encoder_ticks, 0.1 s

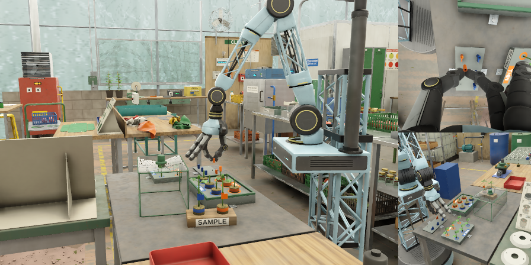R joints 12 10 10 141 -2 26 -18, 466 -15 84, 5 2 -100, 96 29 5, 0, tips 0 -11 175, 30 115 166, 0 10 177, -30 115 166. Torso joints 468. Base. Camera 549 1517 451, -1 -99 -16, -100 1 -1
2189,2166,2164,3648,2029,2349,1847,0,0,-11,175,30,115,166,0,10,177,-30,115,166,468,0,0,2048

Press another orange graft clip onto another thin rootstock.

2130,2131,2188,3653,2035,2373,1925,0,0,2,170,30,117,164,0,-6,170,-30,117,163,468,0,0,2048
